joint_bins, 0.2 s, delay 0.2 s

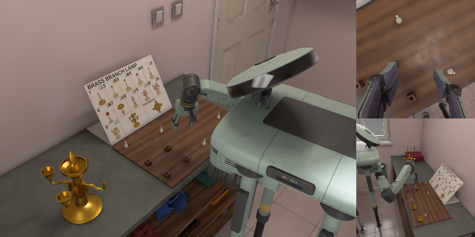R joints 94 91 -58 134 -83 107 -106, 544 -189 965, 23 -15 -96, -57 -82 -1, 60. Torso joints 615. Base. Camera -133 840 1903, 45 -67 -59, -82 -57 2

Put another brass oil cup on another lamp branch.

155 114 126 125 112 125 94 128 128 128 128 128
